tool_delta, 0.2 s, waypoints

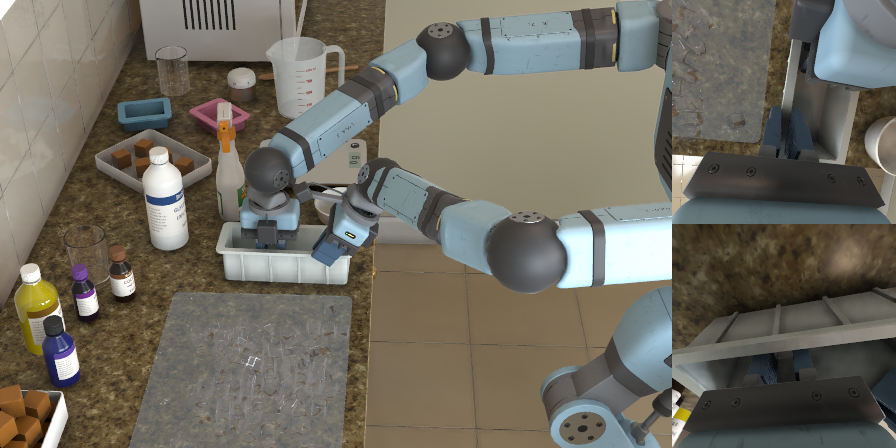R -128 1087 1449, 0 100 0, 100 0 -8, 21. L -36 1050 1405, -54 84 5, 9 0 100, 11. Camera 2032, -1 58 82, 100 2 0

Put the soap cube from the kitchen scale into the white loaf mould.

R500500508500500500495 L500500500500500500499
